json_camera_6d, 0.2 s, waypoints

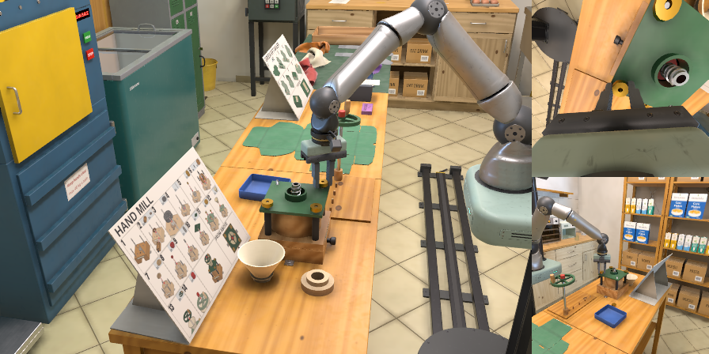R 152 13 1468, 2 89 46, -95 16 -28, 27. Base. Camera 851, -2 -89 -46
{"arm": {"position": [0.152, 0.013, 1.468], "rotation": [0.320, 0.430, -0.844, -0.947, 0.164, -0.276], "gripper": 0.027}, "base": [0.000, 0.000, 0.000]}

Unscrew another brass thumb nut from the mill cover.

{"arm": {"position": [0.152, 0.013, 1.468], "rotation": [0.725, 0.304, -0.619, -0.689, 0.345, -0.638], "gripper": 0.000}, "base": [0.000, 0.000, 0.000]}
